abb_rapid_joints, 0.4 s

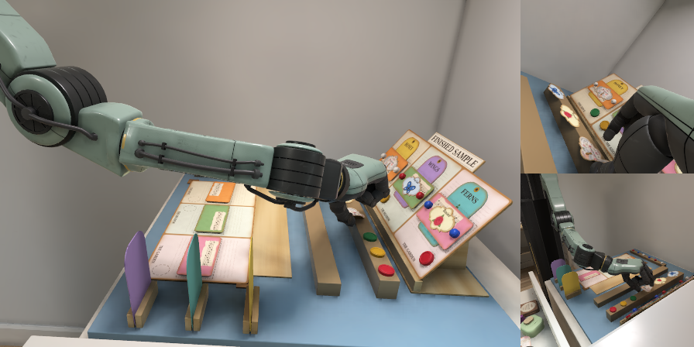R joints 28 38 48 66 -56 -80, 814 -174 74, 46 23 -86, 77 38 51, 21, tips 20 28 149, 20 84 150, 8 52 90, -13 48 80. Torso joints 616. Camera 440 -684 378, 30 88 -37, 95 -31 4
MoveAbsJ [28.1,37.7,47.9,65.9,-55.5,-79.7], vmax, fine, tool0;
g_MoveTo 21.0;
Set_thumb [19.8,27.9,148.6];
Set_index [20.3,83.7,149.8];
Set_middle [8.1,52.2,89.6];
Set_ring [-13.2,48.5,79.7];
Set_torso [616.3];

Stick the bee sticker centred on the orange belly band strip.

MoveAbsJ [28.1,37.7,48.6,65.4,-55.9,-78.8], vmax, fine, tool0;
g_MoveTo 20.2;
Set_thumb [19.7,28.8,148.2];
Set_index [19.8,83.4,150.0];
Set_middle [8.0,52.2,90.4];
Set_ring [-13.2,48.5,80.5];
